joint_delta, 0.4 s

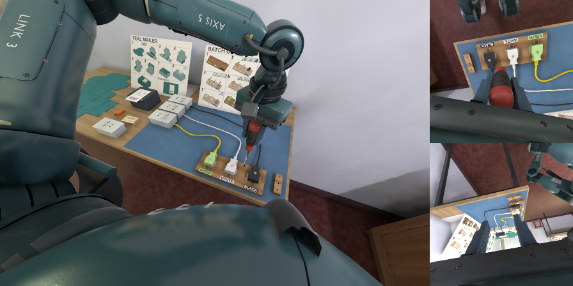R joints 78 71 -60 81 124 -97 107, 456 -359 245, 1 66 -75, -100 0 -1, 44. L joints 123 20 -112 107 -61 74 54, 387 41 203, -1 0 -100, 38 93 0, 32. Torso joints 356. Base. Head 23 49. Camera 101 30 482, 61 26 -75, 39 -92 0

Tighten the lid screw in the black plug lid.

R500500500500500500500500 L555441442475574439941468 E500500
